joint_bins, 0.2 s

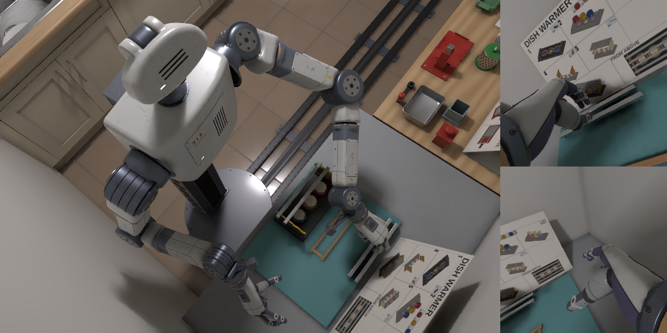R joints -16 13 -2 132 -7 -63 83, 472 -245 206, 57 42 -70, 57 -82 -2, 96, tips 15 -11 123, 23 104 125, 7 105 125, -10 40 66, -22 39 60. L joints 54 25 -90 80 3 -48 87, 631 59 78, 24 -8 -97, -96 10 -25, 15, tips 15 -32 124, 24 -62 125, 7 -62 126, -10 -40 66, -22 -39 59. Torso joints 895. Base. Camera 510 -263 1421, -25 24 -94, 84 54 -9

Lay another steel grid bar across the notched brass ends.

128 128 128 128 128 128 128 255 128 128 128 128 128 128 128 128 128 128 128 128 128 128 128 122 123 129 115 120 136 131 41 128 128 128 128 128 128 128 128 128 128 128 128 128 128 128 128 128 128 128
